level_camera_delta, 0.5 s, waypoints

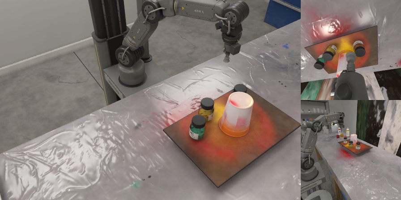R 276 659 878, 0 100 0, 85 0 53, 40. Base. Camera 1812, -2 70 71, 100 4 0

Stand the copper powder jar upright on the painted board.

done
